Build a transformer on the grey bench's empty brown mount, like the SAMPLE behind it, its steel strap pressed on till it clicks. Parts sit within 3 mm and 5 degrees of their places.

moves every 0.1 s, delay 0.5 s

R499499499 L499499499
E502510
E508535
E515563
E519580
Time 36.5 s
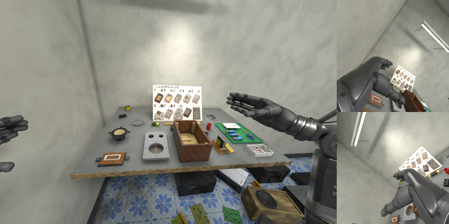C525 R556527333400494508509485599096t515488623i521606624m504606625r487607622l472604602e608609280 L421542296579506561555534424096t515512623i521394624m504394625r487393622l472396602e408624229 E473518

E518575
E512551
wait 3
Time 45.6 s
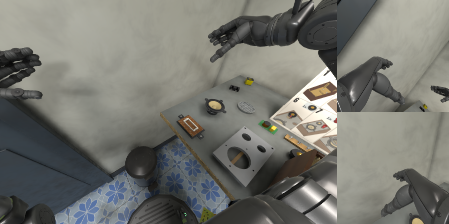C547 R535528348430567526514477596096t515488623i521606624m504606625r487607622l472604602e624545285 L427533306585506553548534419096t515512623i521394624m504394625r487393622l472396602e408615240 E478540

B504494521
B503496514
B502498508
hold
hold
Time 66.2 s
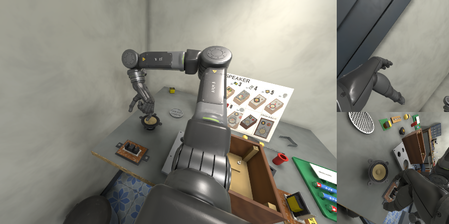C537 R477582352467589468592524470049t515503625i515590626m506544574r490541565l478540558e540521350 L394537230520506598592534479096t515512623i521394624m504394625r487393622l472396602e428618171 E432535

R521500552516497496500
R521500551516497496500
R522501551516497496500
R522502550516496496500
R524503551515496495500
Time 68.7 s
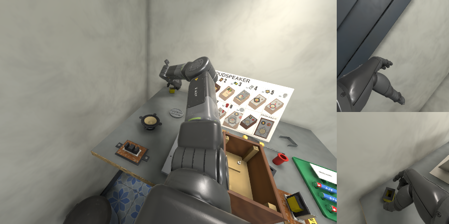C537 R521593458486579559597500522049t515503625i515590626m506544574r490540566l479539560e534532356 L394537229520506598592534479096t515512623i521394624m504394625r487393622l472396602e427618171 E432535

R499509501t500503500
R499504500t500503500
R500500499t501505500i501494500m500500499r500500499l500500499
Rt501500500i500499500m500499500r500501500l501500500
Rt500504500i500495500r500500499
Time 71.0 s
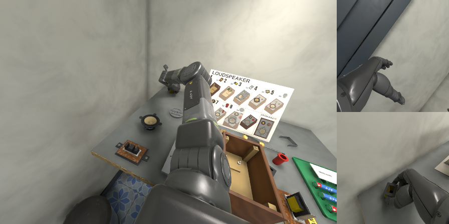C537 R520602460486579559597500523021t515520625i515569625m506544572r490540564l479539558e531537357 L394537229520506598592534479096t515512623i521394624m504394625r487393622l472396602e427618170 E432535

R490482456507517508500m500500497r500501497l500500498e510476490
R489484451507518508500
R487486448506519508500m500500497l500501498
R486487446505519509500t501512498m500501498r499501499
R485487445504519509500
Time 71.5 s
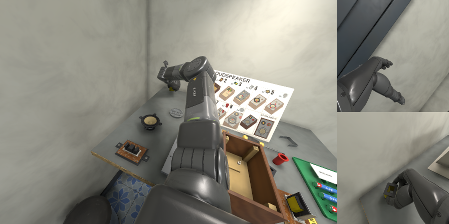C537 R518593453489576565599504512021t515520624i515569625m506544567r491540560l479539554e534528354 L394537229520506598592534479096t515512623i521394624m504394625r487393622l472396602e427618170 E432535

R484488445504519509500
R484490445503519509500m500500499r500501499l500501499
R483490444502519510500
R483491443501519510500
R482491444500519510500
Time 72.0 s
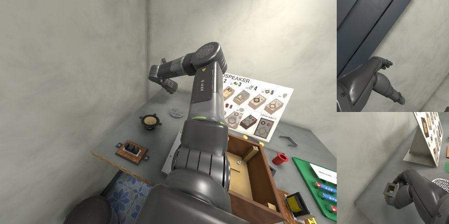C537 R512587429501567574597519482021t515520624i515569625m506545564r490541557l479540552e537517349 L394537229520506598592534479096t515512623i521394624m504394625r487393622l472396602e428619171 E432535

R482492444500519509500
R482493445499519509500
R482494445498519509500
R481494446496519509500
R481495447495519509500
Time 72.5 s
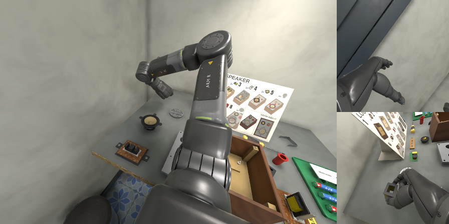C537 R506582405513565575584533457021t515520624i515569625m506545563r490542556l478541551e537512346 L394537230520506598592534479096t515512623i521394624m504394625r487393622l472396602e428619171 E432535

R481496448495519509500
R481497450494519508500
R481497451493519507500
R482498453492519506500
R482499455491519506500
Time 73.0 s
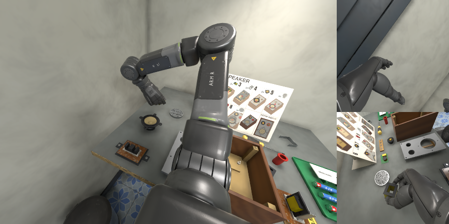C537 R498579379526569568560543433021t515520624i515569625m506545562r490542556l478541551e535508344 L394537230520506598592534479096t515512623i521394624m504394625r487393622l472396602e428619171 E432535

R482501457490519505500
R482502460489519504500
R483503463488519502500t500512498r500501500
R484504466488518501500
R484505469488518499500
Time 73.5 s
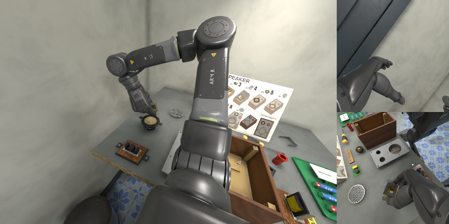C537 R489578354536578551530542414021t515520624i515569625m506545562r490542556l478541551e531506343 L394537230520506598592534479096t515512623i521394624m504394625r487393622l472396602e428619171 E432535

R485506472487517498500
R486507475487517497500
R488509479487516495500
R490511482488516494500
R492512486489514493500
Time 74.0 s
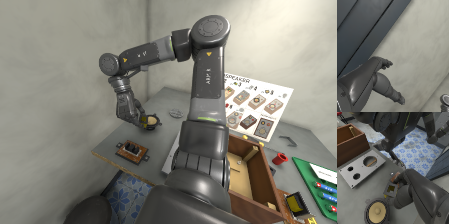C537 R482580334545586523500526404021t515520624i515569625m506545562r490543556l478541551e528506343 L394537230520506598592534479096t515512623i521394624m504394625r487393622l472396602e428619171 E432535

R494513490491512494500
R496511493493508496500
R498508495
R499504497
hold
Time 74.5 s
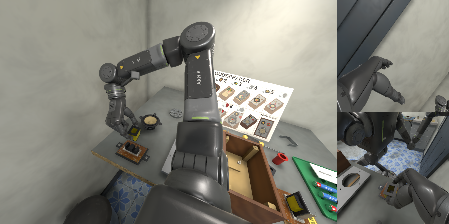C537 R475585322553584491473507404021t514520624i515569625m506545562r490543556l478541551e522510347 L394537230520506598592534479096t515512623i521394624m504394625r487393622l472396602e428619171 E432535

hold
hold
R501499498501500500500
R502500498502500500500
R502502497503500500500
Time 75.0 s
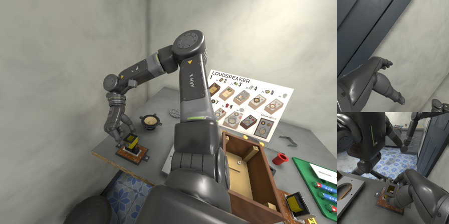C537 R473590318557579476462499408021t514520624i515569625m506545562r490543556l478541551e518515349 L394537230520506598592534479096t515512623i521394624m504394625r487393622l472396602e428619171 E432535

R502503498
R501503498
R501504499
R501504499
R501505499
R500504499
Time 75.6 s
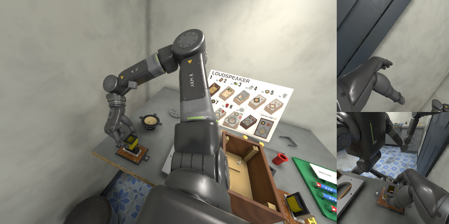C537 R474591318557580479462502407021t514520624i515569625m506545562r490543556l478541551e518514349 L394537230520506598592534479096t515512623i521394624m504394625r487393622l472396602e428619171 E432535

R500504499
R500504499
R501504499
R501504499
R501504499
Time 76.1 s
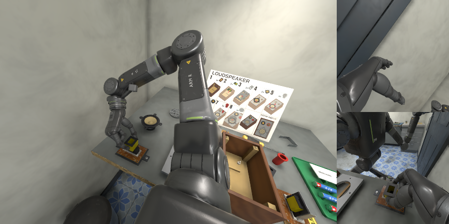C537 R474594318557580479462502408021t514520624i515569625m506545562r490543556l478541551e517515349 L394537230520506598592534479096t515512623i521394624m504394625r487393622l472396602e428619171 E432535

R501504499
R500503499
R500502499
hold
hold
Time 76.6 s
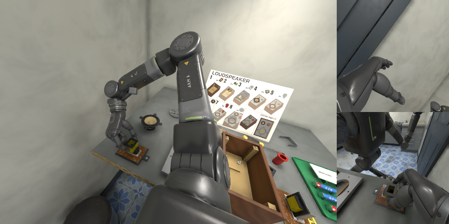C537 R474596318557580479462502407021t514520624i515569625m506545562r490543556l478541551e516516350 L394537230520506598592534479096t515512623i521394624m504394625r487393622l472396602e428619171 E432535

Rt501509499i501491498
R501499499t500503500i500497500
Rt500499500i500501500
Ri500502500
R500496499t500499500i500502500
R499492499t500498500i500502500
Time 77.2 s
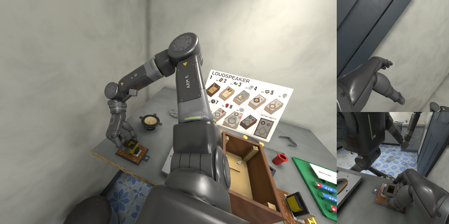C537 R474598318557580479462502407022t514520624i515569625m506545562r490543556l478541551e516517350 L394537230520506598592534479096t515512623i521394624m504394625r487393622l472396602e428619171 E432535

R497484500500501501500t500495500i500507500m500500502r500499501l500499501
R494477500501502502500t500490500i500512500m500499506r500498504l501498503e509494497
R487472499503507505500t501493500m500498507r500499503l500498505
R481472497505512508500t501497500m500499507r500499506
R477476495505515511500m500500506r500499505l500500502
R476480495505516512500r500499505l500501503
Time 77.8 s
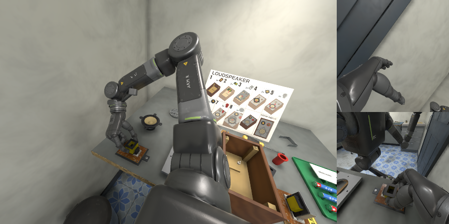C537 R474597318557580479462502407025t514518625i514571626m506545562r490543556l478541551e516516350 L394537230520506598592534479096t515512623i521394624m504394625r487393622l472396602e428619171 E432535

R475484497505516512500r500500502
R475486498504516511500r500500502l501500502
R475488500503516511500l501500501
R475489502503516511500
R477489502502513509500l500500501
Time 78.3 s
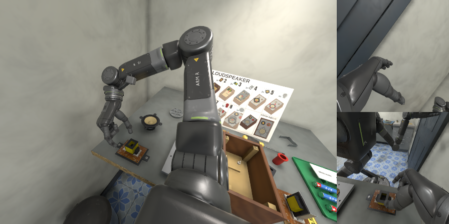C537 R466585317545586476449502414038t515510625i514583626m506543572r490541563l478539556e523512348 L394537230520506598592534479096t515512623i521394624m504394625r487393622l472396602e428619171 E432535

R481489501501509506500
R486491500501505504500l500499501
R492495499
hold
hold
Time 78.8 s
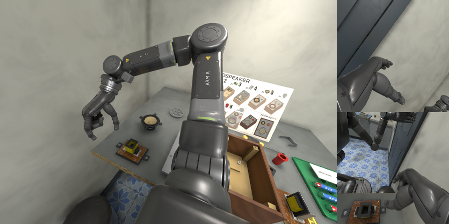C537 R451578317518595473426495433038t515510625i514583625m506543574r490540566l479540559e530509345 L394537230520506598592534479096t515512623i521394624m504394625r487393622l472396602e428619171 E432535

hold
R501497499 L501497499e500498495
R501492499e500492498 L502493498e501492484
R502485499e500483495 L502486498e503484475
R502480498e499474494 L502480498e505476472
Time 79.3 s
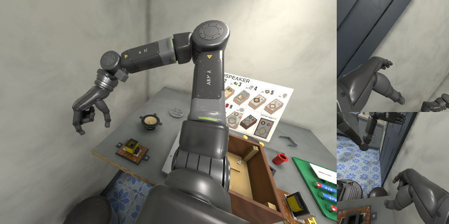C537 R445576317512595473422492438038t515510625i514583625m506543574r490540566l479539560e529508345 L394537230520506598592534479096t515512623i521394624m504394625r487393622l472396602e428619171 E432535

R502475498e498470493 L502475498500500501500e506470473
R501471499e498468493 L502472498e504466475
R501470500e499469493 L501470499e503466478
R500473500e499471494 L500473499e503468483
R500477499e498473496 L499477500e505472487
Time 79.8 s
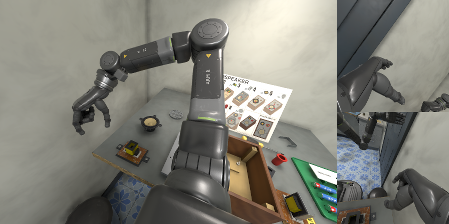C537 R444575318512595473422492437038t515510625i514583625m506543574r490540566l479539560e528508344 L393536230520506598592534479096t515512623i521394624m504394625r487393622l472396602e426619166 E432535

R500478499e498474496 L500478500e506473489
R500477500e498474497 L500477499e506473489
R500476500e498474497 L500477499e505472489
R500477499e498474497 L500477499e504472489
R500477499e498475497 L500477500e504472489
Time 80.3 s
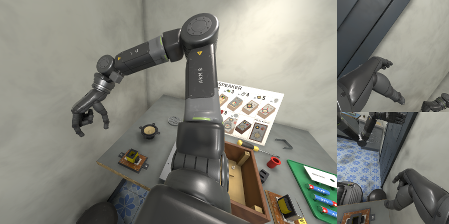C536 R438575320512595473423492437038t515510625i514583625m506543574r490540566l479539560e520506344 L387535232520507598591535479096t515512623i521394624m504394625r487393622l472396602e421615157 E432535

R499477500e498475497 L499477500e504472490
R499476500e498474497 L499477499e503472490
R500478499e498475497 L500478499e503473490
R500479499e498476498 L500479500500500499500e503473490
R500478500e498475498 L500478500e502472489
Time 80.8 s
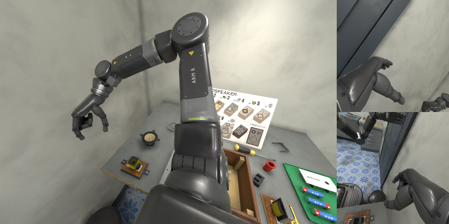C535 R433576322512595473423492437038t515510625i514583625m506543574r490540566l479539560e514504344 L382537234520507598591535479096t515512623i521394624m504394625r487393622l472396602e419612153 E432535

R500477500e498475497 L500478500e502471489
R500479500e498476498 L500479499e503472488
R500484500e496478500 L500484499e505475487
R500490500e497484499 L500489499e504480487
Le502489490
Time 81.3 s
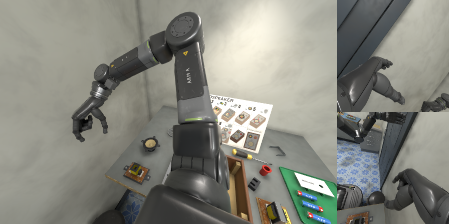C535 R430577323512595473423492437038t515510625i514583625m506543574r490540566l479539560e511505344 L379538235520506598592534479096t515512623i521394624m504394625r487393622l472396602e418611150 E432535

hold
hold
L501498500
hold
R501498499
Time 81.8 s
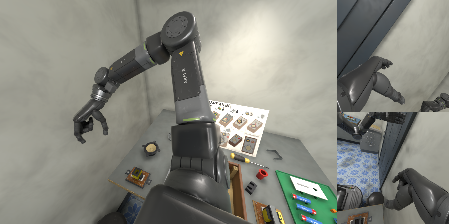C535 R429579324512595473423492437038t515510625i514583625m506543574r490540566l479539560e508503343 L378540236520507598592534479096t515512623i521394624m504394625r487393622l472396602e419608144 E432535

B499502496
B497507487
B495514475
B492520464
B490525454
B489530446
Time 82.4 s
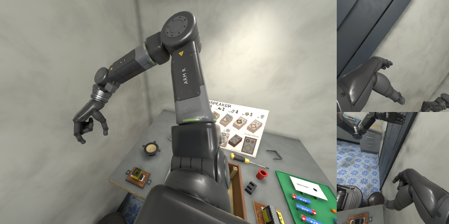C535 R429579324512595473423492437038t515510625i514583625m506543574r490540566l479539560e509503343 L378540236520506598592534479096t515512623i521394624m504394625r487393622l472396602e419607143 E432535

B488535437
B487538431
B486540427
B485542424
B485543422
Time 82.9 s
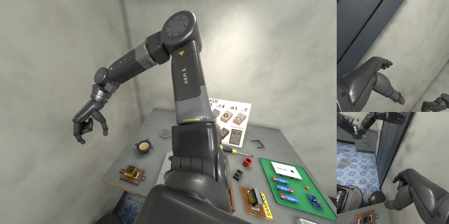C535 R429579323512595473423492437038t515510625i514583625m506543574r490540566l479539560e511503340 L378539235520506598592534479096t515512623i521394624m504394625r487393622l472396602e417607142 E432535

B486542424
B486540428
B486538431
B488535437
B490530445
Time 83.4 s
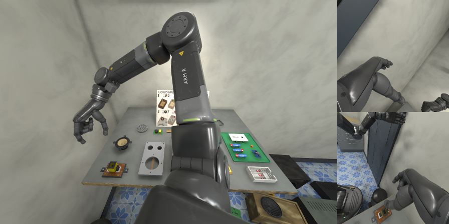C535 R429579324512595473423492437038t515510625i514583625m506543574r490540566l479539560e508503343 L378540236520507598592534479096t515512623i521394624m504394625r487393622l472396602e419607143 E432535

B491525454
B492519465
B494513476
B497507487
hold
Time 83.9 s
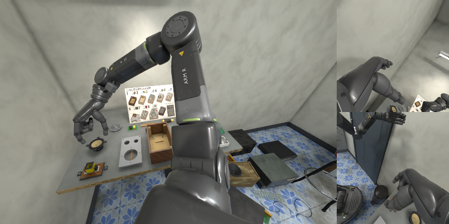C535 R429578324512596473423492437038t515510625i514583625m506543574r490540566l479539560e508503344 L378539236520506598592534479096t515512623i521394624m504394625r487393622l472396602e418607144 E432535

hold
hold
hold
hold
hold
